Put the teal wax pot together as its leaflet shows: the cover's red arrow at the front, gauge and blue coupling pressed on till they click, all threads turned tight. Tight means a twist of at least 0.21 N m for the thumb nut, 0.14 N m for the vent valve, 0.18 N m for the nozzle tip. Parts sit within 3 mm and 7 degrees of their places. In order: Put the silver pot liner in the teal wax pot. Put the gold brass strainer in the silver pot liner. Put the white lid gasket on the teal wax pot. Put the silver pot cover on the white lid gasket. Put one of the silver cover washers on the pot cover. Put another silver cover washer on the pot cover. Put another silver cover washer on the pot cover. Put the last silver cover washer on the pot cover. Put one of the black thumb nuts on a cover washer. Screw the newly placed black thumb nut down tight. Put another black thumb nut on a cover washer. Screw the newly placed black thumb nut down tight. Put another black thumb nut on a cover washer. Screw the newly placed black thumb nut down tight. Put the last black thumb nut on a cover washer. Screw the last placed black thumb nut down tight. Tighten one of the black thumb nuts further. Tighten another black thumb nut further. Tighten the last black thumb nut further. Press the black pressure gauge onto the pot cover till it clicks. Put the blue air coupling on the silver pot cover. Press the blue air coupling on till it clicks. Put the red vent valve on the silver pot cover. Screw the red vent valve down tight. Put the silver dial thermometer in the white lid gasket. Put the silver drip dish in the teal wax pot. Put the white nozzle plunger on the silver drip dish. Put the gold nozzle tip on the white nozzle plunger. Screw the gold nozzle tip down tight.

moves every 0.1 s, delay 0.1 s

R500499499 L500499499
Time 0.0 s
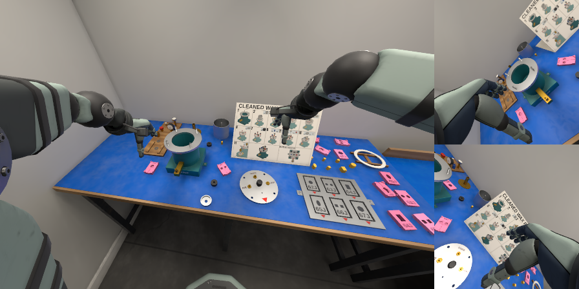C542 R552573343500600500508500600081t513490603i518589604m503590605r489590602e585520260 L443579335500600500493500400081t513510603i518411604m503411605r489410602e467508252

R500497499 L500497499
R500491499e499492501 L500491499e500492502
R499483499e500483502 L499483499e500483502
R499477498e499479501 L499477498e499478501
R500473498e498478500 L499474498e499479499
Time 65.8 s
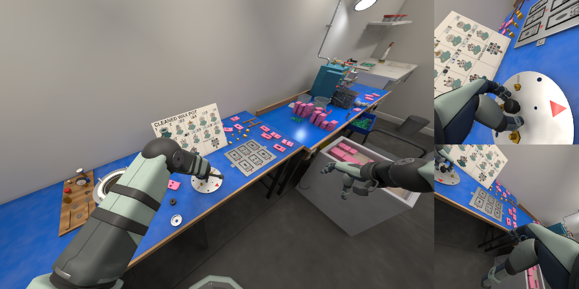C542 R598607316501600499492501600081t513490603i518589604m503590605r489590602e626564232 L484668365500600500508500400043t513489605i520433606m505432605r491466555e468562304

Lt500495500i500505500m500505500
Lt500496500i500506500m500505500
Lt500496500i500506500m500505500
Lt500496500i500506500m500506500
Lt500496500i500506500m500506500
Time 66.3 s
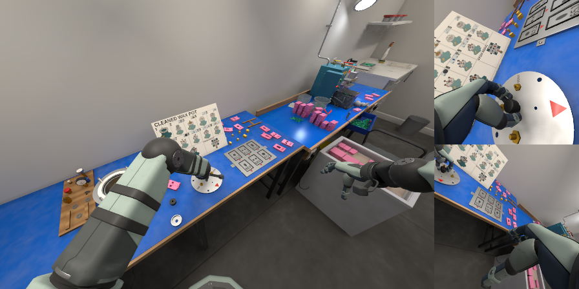C542 R598607316501600499492501600081t513490603i518589604m503590605r489590602e626564232 L484668365500600500508500400028t513482605i520441606m505440606r491466555e468562304

Lt500495500i500506500m500506500
Lt500495500i500501500m500501500
Lt500496499i500503499m500503499
Lt501488496i499507497m500506497r500500498
Lt501481493i498512496m500511495
Lt502480493i498512496m499512495r500500497
Lt502480493i498512496
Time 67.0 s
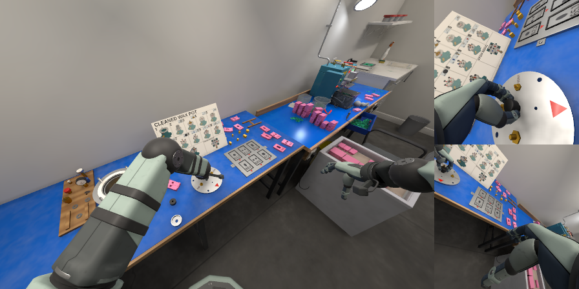C542 R598607316501600499492501600081t513490603i518589604m503590605r489590602e626564232 L484668365500600500508500400018t513477604i520446605m505445605r491466553e468562304

Lr500500498
Lr500500498
L499495499r500500498
L499490499
L498480500r500499498
L496471499
L490463495500501500500
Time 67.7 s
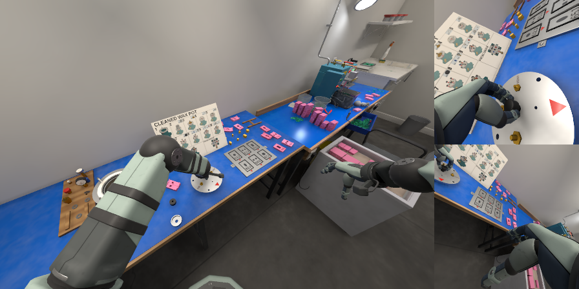C542 R598607316501600499492501600081t513490603i518589604m503590605r489590602e626564231 L484664365500600500508500400018t513477604i520446605m504446605r491466550e467559303

L481460491500503500500t501480493r500499498
L471462489501504500500
L463465486500504500500
L460466485500504500500
L459466484500504500500
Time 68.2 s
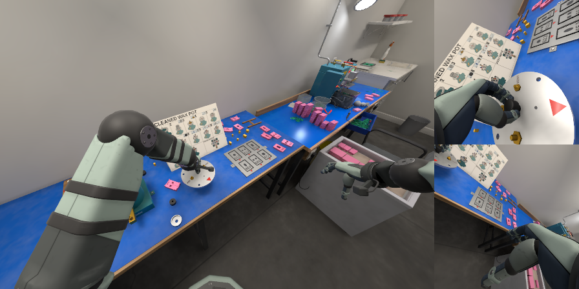C542 R598607316501600499492501600081t513490603i518589604m503590605r489590602e626564232 L472646360500600500503500400018t513477604i520446605m504446605r491465548e457540297

L460467484500504500500
L461467484500505500500
L460467484500505500500
L459467484500504500500
L460467484499504500500
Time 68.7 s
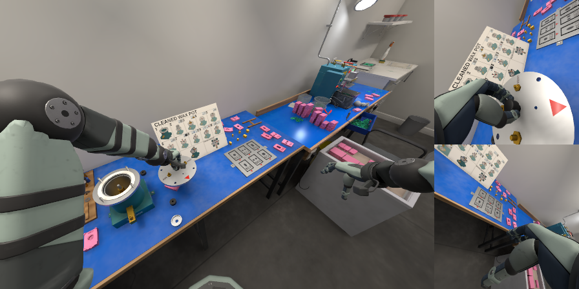C542 R598607316501600499492501600081t513490603i518589604m503590605r489590602e626564232 L450629352500600500495500400018t513477604i520446605m504446605r491464548e439524285

L460468484499504500500
L459472484500504500500
L457477483500505500500
L454485482500505501500
L452492481500505501500
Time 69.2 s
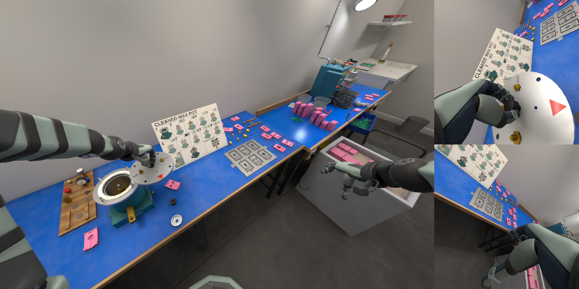C542 R598607316501600499492501600081t513490603i518589604m503590605r489590602e626564232 L428614343500600500487500401018t513477604i520446605m504446605r491464548e422516268

L452496481500505500500t500480493r500499499e478505485
L452498481500505500500e489504493
L456500483500505500500e496504502
L463502485500504500500e496506507
L476503489500502500500e496506508
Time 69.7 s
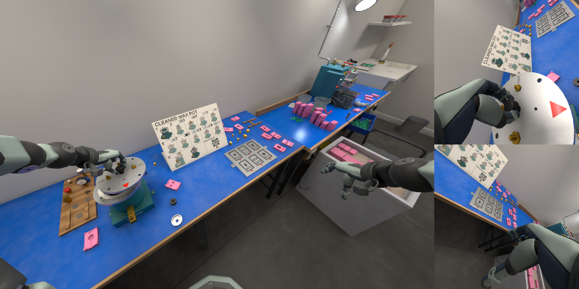C542 R599607316502600499492501600081t513490603i518589604m503590605r489590602e627564232 L402613333500600500477500403018t512477604i520446605m504446605r491464547e413518261

L487503493e498505507
hold
L500498498
hold
hold
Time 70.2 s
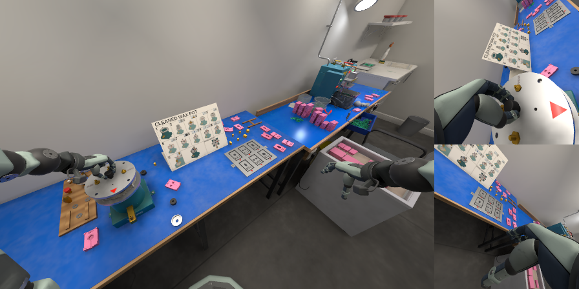C542 R599607316502600499492501600081t513490603i518589604m503590605r489590602e626564232 L395615330500600500475500403018t512477604i520447605m504446605r491464547e411519263

L501497499500501500500
hold
L501498498
L501500498501500500500e502501505
L501502498e503502508
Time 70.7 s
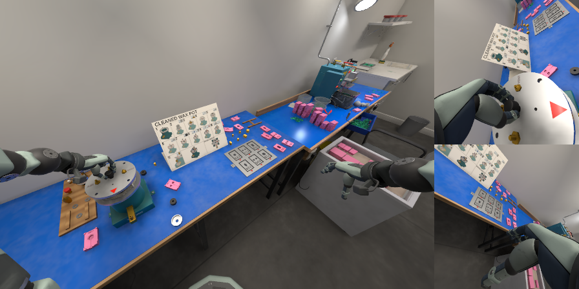C542 R599607316502600499492501600081t513490603i518589604m503590605r489590602e626564232 L395615330500600500474500403018t512477604i520447605m504446605r491464547e411519263

L502504498502500500500e502503508
L502504497e501503506
L501503498
L500501498
L500501498
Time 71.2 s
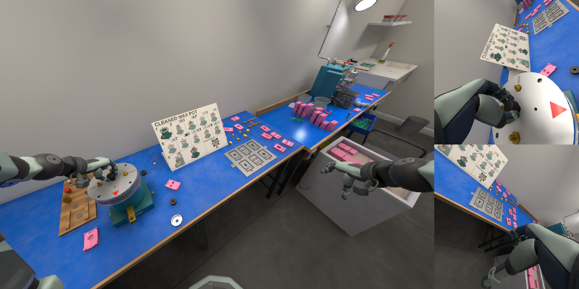C542 R599607316502600499492501600081t513490603i518589604m503590605r489590602e626564232 L396618330500600502474502403018t512477604i520447605m504446605r491464547e412521267

hold
L501498499
hold
hold
hold
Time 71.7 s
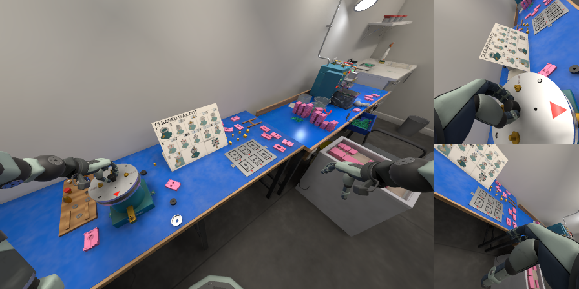C542 R599607316502600499492501600081t513490603i518589604m503590605r489590602e626564232 L396620330500600502474502403018t512477604i520447605m504446605r491464547e411521267

hold
L501497498
L502497498
hold
hold
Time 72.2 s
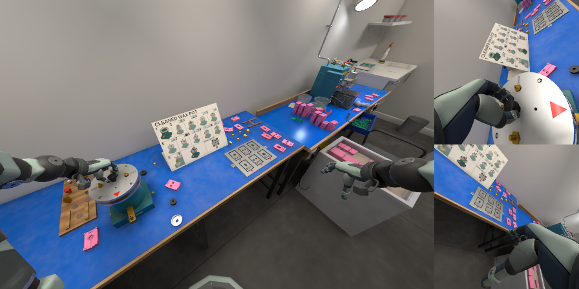C542 R599607316502600499492501600081t513490603i518589604m503590605r489590602e626564232 L396620330500600502474502403018t512477604i520447605m504446605r491464547e411521267

hold
L501499498
L501502498
L501505499
L500506499
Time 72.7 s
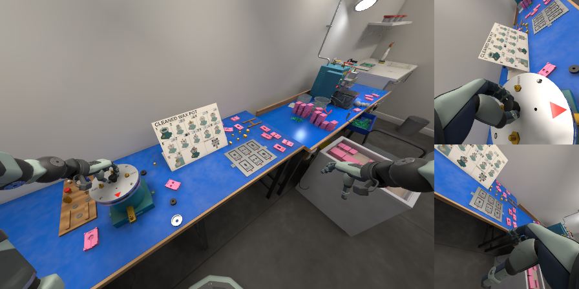C542 R599607316502600499492501600081t513490603i518589604m503590605r489590602e626564232 L396621330500600502474502403018t512477604i520447605m504446605r491464547e411522268

L500505498
L500502498
hold
hold
L501500499t501490498i499506499m501506498
Lt500501500i500501500m500501500
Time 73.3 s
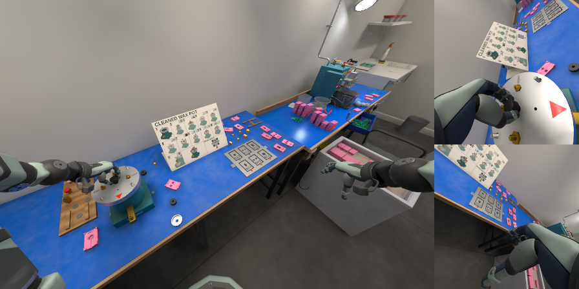C542 R599607316502600499492501600081t513490603i518589604m503590605r489590602e626564232 L396624330500600502474502403018t512477604i520447605m504446605r491464547e410524269

Li500499500m500499500
hold
Lt500500499i500499500m500499500
Li500498500m500499500
Lt500504500i500495500m500494500
Lt501508500i500491500m500490499r500501504
Lt501508500i500491500m501490499
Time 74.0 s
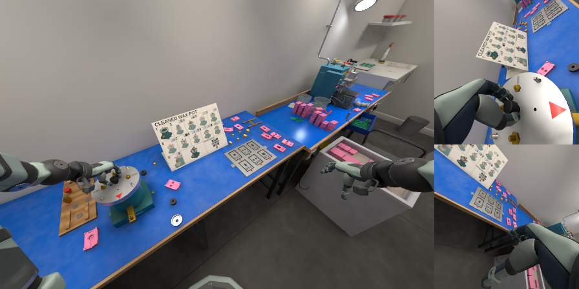C542 R598607316502600499492501600081t513490603i518589604m503590605r489590602e626564232 L396624330500600502474502403026t511481604i520443605m504441606r491464547e410524269

Lt501505500m501494499r500501504
Lm501498500r500501504
Lr500501504
Lr500501504
Lm500501500
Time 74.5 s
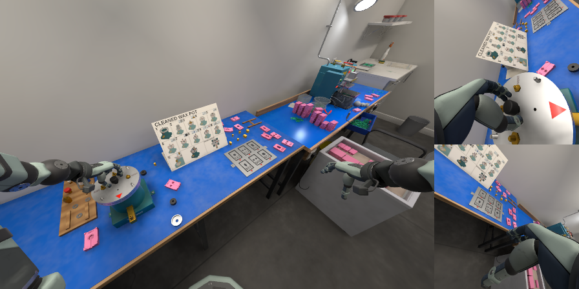C542 R598607316502600499492501600081t513490603i518589604m503590605r489590602e626564232 L396624330500600502474502403040t512487604i520435605m505434605r491466553e410524269

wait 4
L499500499
hold
hold
hold
L500496499
L499493499
L499489500
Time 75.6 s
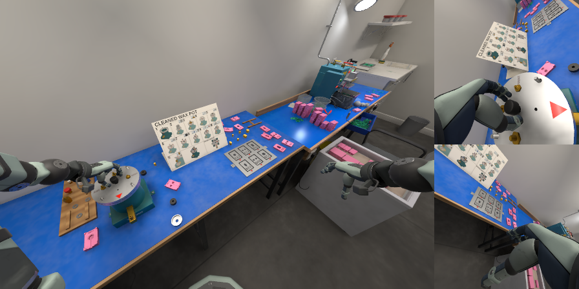C542 R599607316502600499492501600081t513490603i518589604m503590605r489590602e626564232 L396623330500600502474502403040t513487604i520435605m505434605r491466555e410524269

L499486500
L499488500
L499492500
hold
L500499499
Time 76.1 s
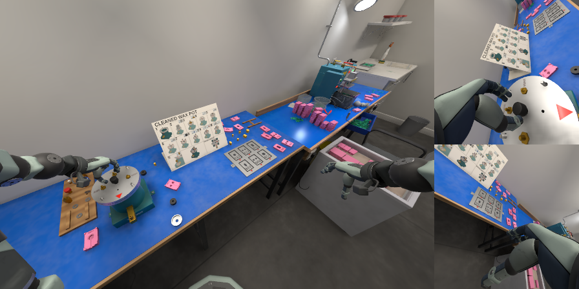C542 R598607316502600499492501600081t513490603i518589604m503590605r489590602e626564232 L395618331500600502474502403040t513487604i520435605m505434605r491466555e411521267

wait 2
Li500498500
Lt500506501i499493501m499508497
Lt500514501i496484501m499522484
Lt500520500i495481499m500527468
Lt500518498i494484497m501520463
Lm501509473
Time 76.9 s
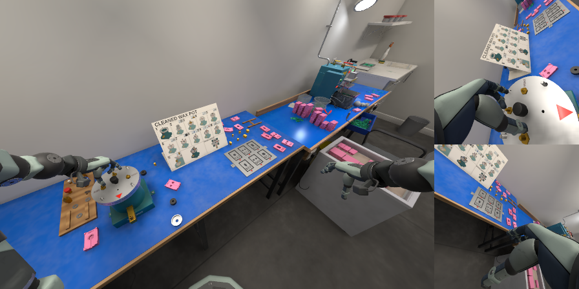C542 R598607316502600499492501600081t513490603i518589604m503590605r489590602e626564232 L395618331500600502474502403052t512503605i516418606m504459583r491466555e412521267

Lm500501489
Lm500501495
Li500499500
hold
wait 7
L500496499500495500500t500495501i500501500
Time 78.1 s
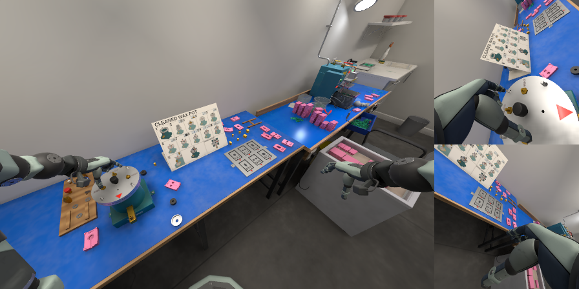C542 R598607316502600499492501600081t513490603i518589604m503590605r489590602e626564232 L395618331500600502474502403060t512510603i513411604m505464562r491466555e412521267

L502492498500490500500t501491499i500504501
L504487497500483500500t500488495i500507502e527487502
L505482496499477500500t500487489i500510497e539484503
L506481497499475500500t500488488i500511492e543484502
L505482497499475500500t501489492i500511488e546488505
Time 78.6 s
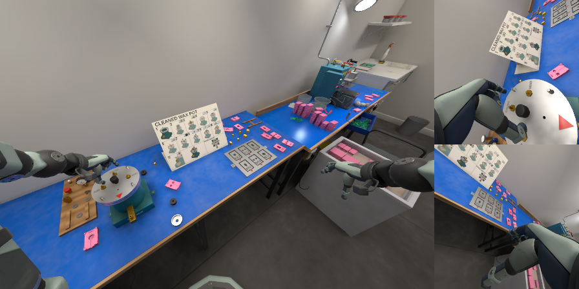C542 R599607316502600499492501600081t513490603i518589604m503590605r489590602e626564232 L397612330500600501499501400044t513498599i513418605m505464562r491466555e423515267

L503486497499480500500t501489496i500509489e538493505
L502491498500487500500t500497498i500509493
L500496498500494500500t500497499i501509497
L498499498t500497499i500503499
Lt500497500i500504500
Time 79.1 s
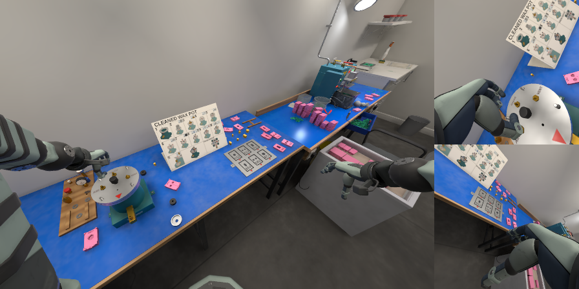C542 R598607316501600499492501600081t513490603i518589604m503590605r489590602e626564232 L398606329499600500530501405024t513486591i513435591m505464562r491466555e438511268

Lt500496499i501505499m500500499
Lt500502500i500502500m500499500
Lt500501500
Lt501494499i501507498m500500499r500500499 B497507500
Lt500501500i500499500m500500501r500500501 B493518500
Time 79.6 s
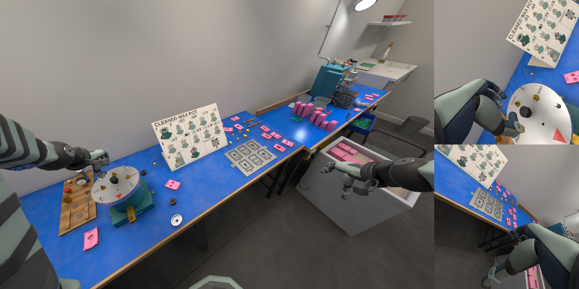C542 R598607316501600499492501600081t513490603i518589604m503590605r489590602e626564232 L398606329500600500530500405020t513484590i514439591m505463562r491466555e438511268

Lt500500501 B488531499
Lt500503501m500500501r500500501 B484541499
B481550499
B479555498
B478556498
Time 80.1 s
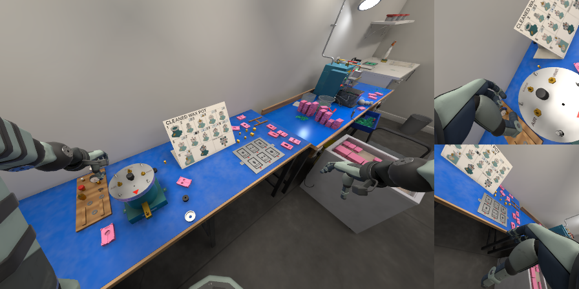C542 R597607316502600499491501600081t513490603i518589604m503590605r489590602e625563232 L397606329500600500530500405020t514483591i514438591m505463563r491466556e437511267

B479554499
B481549499
L502499500 B483542498
B487533499
B492521500
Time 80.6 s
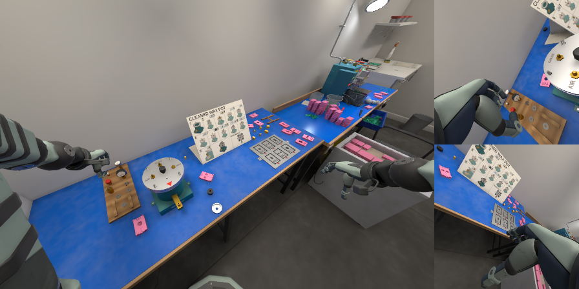C542 R599607316502600499492501600081t513490603i518589604m503590605r489590602e627564233 L399606330500600500530500405020t514483591i514438591m505463563r491466556e439511268

B497508500
hold
hold
hold
hold
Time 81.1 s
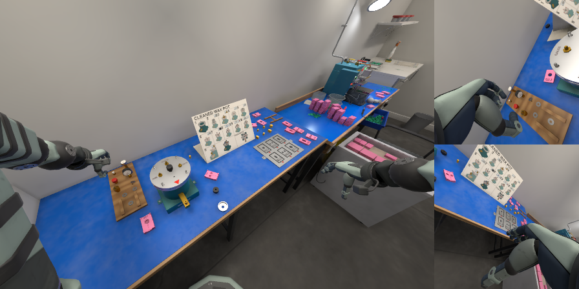C542 R599608316501600499492502600081t513490603i518589604m503590605r489590602e625564232 L399606330499600500530500405020t514483591i514438591m505463563r491466556e438511268

hold
hold
hold
hold
hold
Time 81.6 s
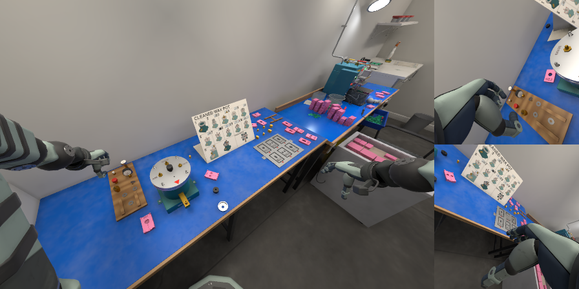C542 R599607316502600499492501600081t513490603i518589604m503590605r489590602e626564233 L399606329500600500530500405020t514483591i514438591m505463563r491466556e439511268

L499507499
L497517498500499500500
L496531498501498500500
L496541499501497500500
L496547499501497500500
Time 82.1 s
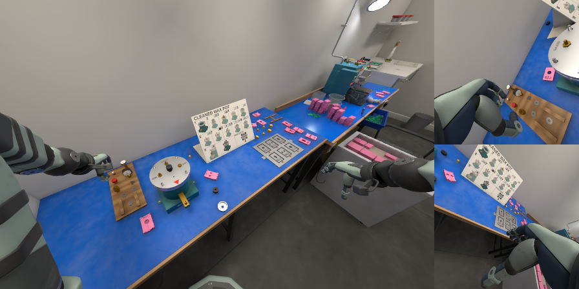C542 R598607316501600499492501600081t513490603i518589604m503590605r489590602e626564233 L398614329499600501531501405020t514483591i514438591m505463563r491466556e436514272

L496549499501497500500
L495550499501496500500
L496550499501496500500
L496550498501496501500
L496549498502497501500
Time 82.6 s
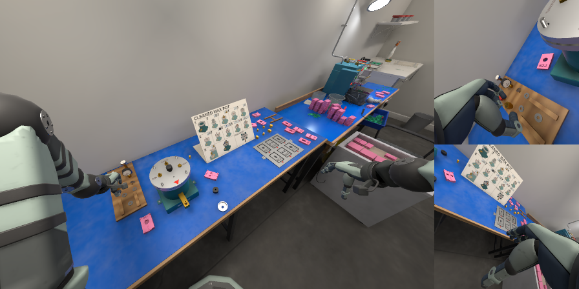C542 R598607316502600499492501600081t513490603i518589604m503590605r489590602e626564232 L396641329499600502538502407020t514483591i514438591m505463563r491466556e426531288

L497546499502497500500
L497541499501497500500
L498531499
L499518499
L500508498
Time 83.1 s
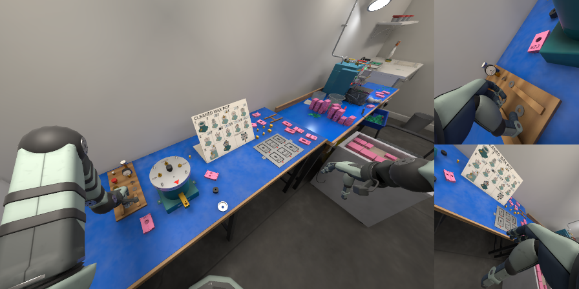C542 R599607316502600499492501600081t513490603i518589604m503590605r489590602e626564232 L394665329498600503542503409020t514483591i514438591m505463563r491466556e420551298

hold
L500499499500499500500
hold
hold
L498502499
